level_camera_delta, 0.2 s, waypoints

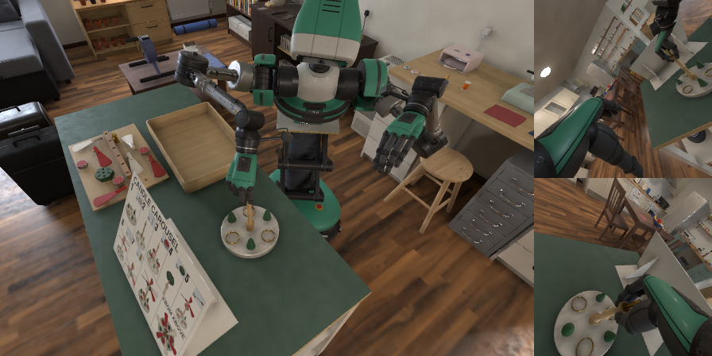R -37 647 507, -1 100 0, -17 0 -99, 5, tips 14 36 124, 24 56 125, 6 55 125, -10 41 57, -22 41 52. L 330 525 537, -8 90 -42, 70 35 62, 96, tips 15 12 123, 21 -106 124, 4 -106 125, -13 -107 122, -28 -104 102. Base. Camera 834, 2 74 67, 100 -2 0

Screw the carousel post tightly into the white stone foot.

R499498499500552501495t502517494i498491496m500492496r499501498l500500500 L500500500i500500500m500500500 B500500500
